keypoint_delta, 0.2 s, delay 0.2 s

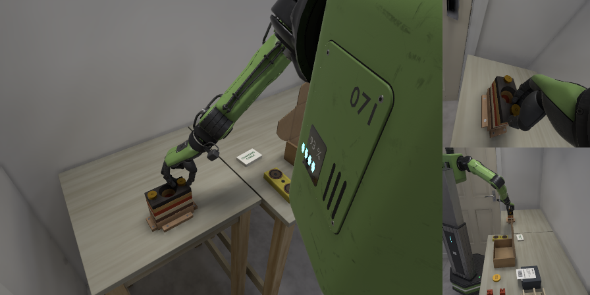R -126 562 554, -1 100 0, -100 -1 6, 29, tips 15 26 124, 24 69 125, 6 70 125, -10 40 66. Base. Camera 686, -1 62 78, 100 2 0

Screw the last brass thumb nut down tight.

R503500501484500509506499489t500503500i500494500m500492500r500500500 B500500500
